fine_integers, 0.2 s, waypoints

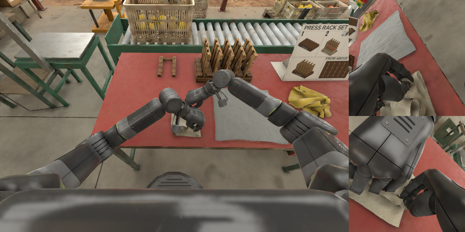R 453 -92 849, 0 0 -100, -2 100 0, 0, tips 12 49 120, 22 56 125, 3 58 126, -13 51 122, -28 53 109. L 350 -90 847, 0 0 -100, -2 100 0, 0, tips 12 -48 120, 22 -56 126, 4 -58 126, -13 -50 122, -27 -52 109. Base. Head 0 57. Camera 68 -1 1415, 53 0 -85, 0 -100 0
45261,-9185,84914,304,-31403,43,0,1209,4862,12046,2215,5621,12516,342,5828,12589,-1257,5125,12196,-2763,5318,10924,34979,-8990,84725,353,-31385,-77,0,1200,-4818,12012,2230,-5555,12558,419,-5777,12574,-1289,-5038,12189,-2725,-5212,10900,0,0,0,12,10016

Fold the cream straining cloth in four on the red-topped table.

45336,-10593,83470,305,-31403,71,0,2021,7914,10050,1912,3377,11403,464,4394,11903,-1258,5153,12197,-2756,5314,10925,35190,-10443,83437,367,-31409,-15,0,2067,-7890,10033,1934,-3153,11327,491,-4288,11863,-1280,-4987,12167,-2729,-5205,10901,3,-4,1,38,10008
